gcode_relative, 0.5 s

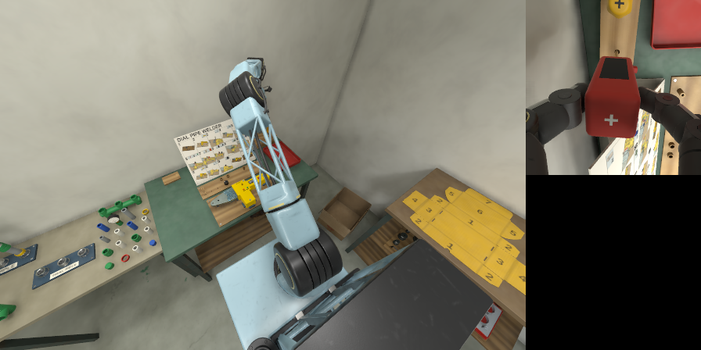R 898 -316 248, 5 -3 -100, -100 6 -5, 35, tips 0 -30 175, 30 95 176, 0 28 177, -30 94 177. Base. Camera 7 164 875, 55 -32 -77, -51 -86 0

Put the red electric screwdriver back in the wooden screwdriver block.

G91 G1 X-0.2 Y0.3 Z-7.3 A0.0 B0.0 C0.0 S20.1
